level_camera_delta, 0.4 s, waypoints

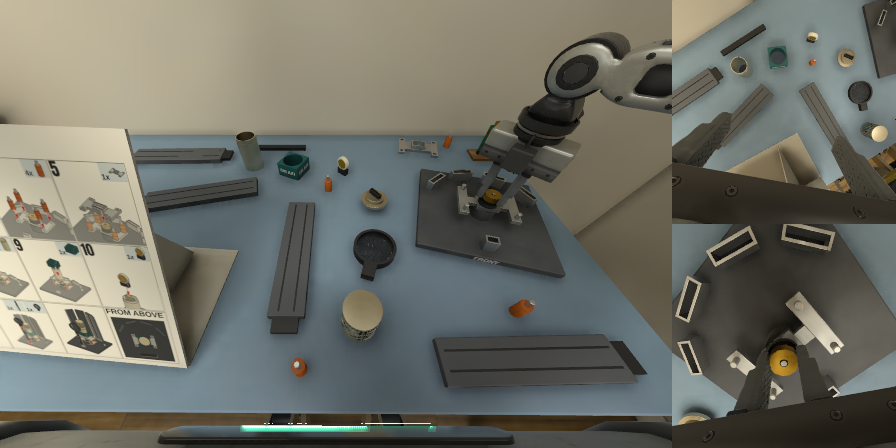R 304 295 322, 0 100 0, 70 0 -71, 27. L -197 3 347, 18 97 18, 70 0 -71, 110. Base. Head 0 50. Camera 365, 0 77 64, 100 0 0

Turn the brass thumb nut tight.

R500500500500502500517 L500500500 B500500500
